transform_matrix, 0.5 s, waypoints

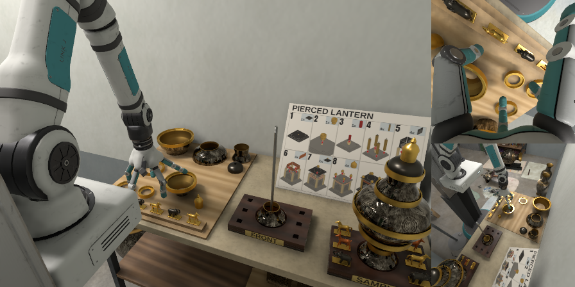R 433 78 72, 0 -2 -100, 40 92 -1, 115, tips 0 -65 147, 113 -36 129, 38 52 147, -39 53 147, -113 -36 129. Base. Camera -187 -435 641, 80 36 -48, 38 -92 -5
matrix: -0.917 0.399 0.002 0.433 0.399 0.917 -0.016 0.078 -0.008 -0.014 -1.000 0.072; gripper: 0.115; thumb: 0.000 -0.065 0.147; index: 0.113 -0.036 0.129; middle: 0.038 0.052 0.147; ring: -0.039 0.053 0.147; little: -0.113 -0.036 0.129
base: 0.000 0.000 0.000

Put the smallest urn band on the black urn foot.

matrix: -0.917 0.398 -0.001 0.435 0.398 0.917 0.001 0.083 0.001 0.000 -1.000 0.024; middle: 0.038 0.053 0.147; ring: -0.038 0.052 0.147; little: -0.112 -0.036 0.129
